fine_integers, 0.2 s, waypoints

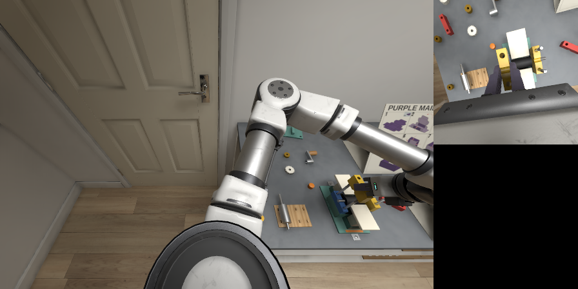R 485 -441 186, 43 0 -90, 0 -100 0, 18. Base. Head 0 50. Camera 247 0 671, 64 0 -77, 0 -100 0
48518,-44128,18618,30635,-11,6857,1769,0,0,0,9,8739

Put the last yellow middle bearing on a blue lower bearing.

48663,-44129,18112,30625,-4,6857,0,-2,-3,0,14,8732
